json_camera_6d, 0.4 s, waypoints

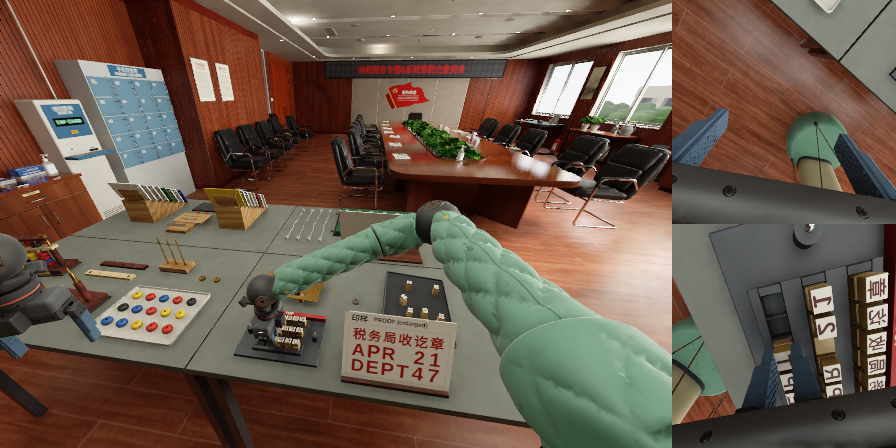R -200 364 742, 0 87 48, 14 -48 87, 15. L -562 238 470, 0 87 48, 96 -14 25, 110. Camera 731, 1 -88 -48
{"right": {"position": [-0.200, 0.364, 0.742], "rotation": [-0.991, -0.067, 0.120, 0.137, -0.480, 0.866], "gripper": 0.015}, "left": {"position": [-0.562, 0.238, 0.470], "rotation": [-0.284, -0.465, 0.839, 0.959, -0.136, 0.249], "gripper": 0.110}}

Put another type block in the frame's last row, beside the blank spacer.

{"right": {"position": [-0.200, 0.365, 0.742], "rotation": [-0.991, -0.068, 0.113, 0.132, -0.479, 0.868], "gripper": 0.030}, "left": {"position": [-0.563, 0.238, 0.470], "rotation": [-0.284, -0.462, 0.840, 0.959, -0.131, 0.252], "gripper": 0.110}}
